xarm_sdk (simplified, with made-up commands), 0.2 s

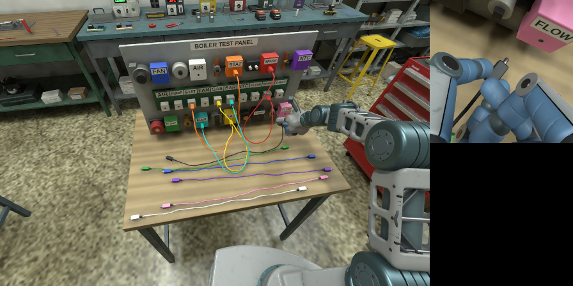R 705 -46 69, 60 23 -77, 5 -97 -25, 0, tips 0 -26 159, -23 0 98, 0 -15 134, 0 0 150. Base. Head 9 50. Camera 17 175 698, 64 10 -76, 15 -99 0
arm.set_servo_cartesian([705.4, -46.0, 68.8, -161.7, -36.3, -7.9])
arm.set_gripper_position(0)
arm.move_thumb(0.0, -25.9, 158.9)
arm.move_index(-23.4, 0.0, 98.3)
arm.move_middle(0.0, -14.7, 133.9)
arm.move_ring(0.0, 0.0, 149.7)
base.move(0.0, 0.0, 0.0)
head.move(8.9, 49.5)

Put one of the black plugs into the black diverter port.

arm.set_servo_cartesian([706.5, -29.4, 69.2, -161.0, -36.2, 1.7])
arm.move_thumb(0.0, 3.8, 143.3)
arm.move_middle(0.0, -10.5, 139.7)
arm.move_ring(14.9, 0.0, 137.6)
head.move(8.8, 49.5)
